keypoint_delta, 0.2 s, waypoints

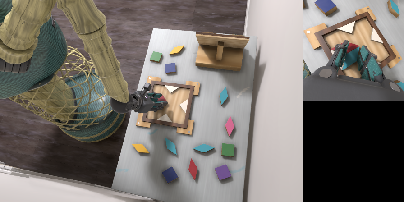R -142 1032 425, 49 82 30, 53 0 -85, 36. Camera 1077, -15 91 38, 99 17 0

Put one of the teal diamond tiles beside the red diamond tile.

R500500500494501511507500490
